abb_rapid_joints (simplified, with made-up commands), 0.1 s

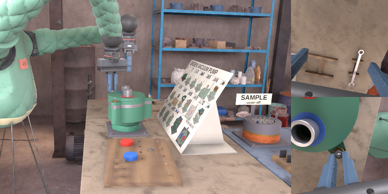R joints -47 142 52 136 109 -62 -30, 517 -113 149, 0 0 -100, -93 -37 0, 12. L joints 99 46 -84 126 -79 96 -96, 593 121 206, 0 0 -100, -6 100 0, 110. Torso joints 548. Camera 508 -1324 389, 12 97 -22, 99 -11 3
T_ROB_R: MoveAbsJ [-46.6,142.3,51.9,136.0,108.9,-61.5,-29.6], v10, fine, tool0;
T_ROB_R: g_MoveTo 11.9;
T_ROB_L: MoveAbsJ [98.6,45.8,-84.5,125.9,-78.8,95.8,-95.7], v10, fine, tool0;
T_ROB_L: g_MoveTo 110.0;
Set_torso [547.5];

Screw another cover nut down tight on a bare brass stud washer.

T_ROB_R: MoveAbsJ [-43.8,144.4,48.4,135.6,110.6,-58.4,-1.7], v150, fine, tool0;
T_ROB_R: g_MoveTo 7.4;
T_ROB_L: MoveAbsJ [98.6,45.8,-84.5,125.9,-78.9,95.8,-95.7], v10, fine, tool0;
